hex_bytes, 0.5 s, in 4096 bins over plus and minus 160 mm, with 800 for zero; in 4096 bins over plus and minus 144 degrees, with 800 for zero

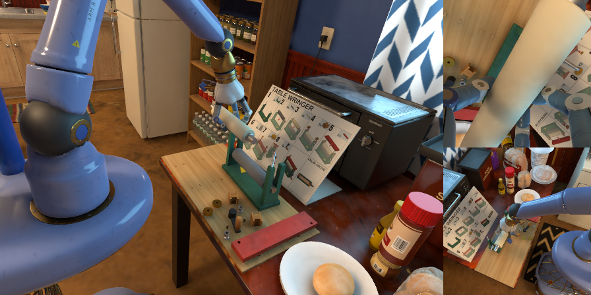R 74 367 772, 27 95 16, 83 -31 46, 36, tips 0 -36 147, 13 16 142, -13 16 143. Base. Camera 606, 5 51 86, 100 -9 0

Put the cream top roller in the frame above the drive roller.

5A5B079257EC7FE80BDAD8007E98078128098067F280E804800800800
